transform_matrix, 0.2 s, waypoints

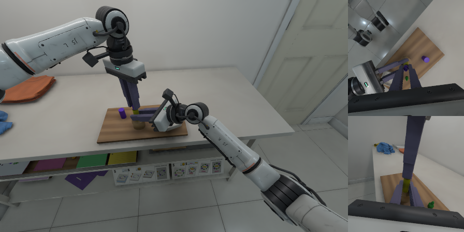R 551 165 74, 33 87 -38, 93 -36 -1, 21. L 550 164 131, -1 0 -100, 51 86 0, 18. Camera 151 2 470, 71 2 -70, 3 -100 0
right matrix: 0.146 0.934 0.325 0.551 0.349 -0.356 0.867 0.165 0.925 -0.013 -0.379 0.074; gripper: 0.021
left matrix: -0.858 0.513 -0.005 0.550 0.513 0.858 0.000 0.164 0.004 -0.003 -1.000 0.131; gripper: 0.018

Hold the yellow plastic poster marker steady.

right matrix: 0.145 0.935 0.324 0.550 0.349 -0.355 0.867 0.166 0.926 -0.013 -0.378 0.074; gripper: 0.000
left matrix: -0.860 0.510 -0.002 0.551 0.510 0.860 0.003 0.165 0.004 0.001 -1.000 0.130; gripper: 0.032
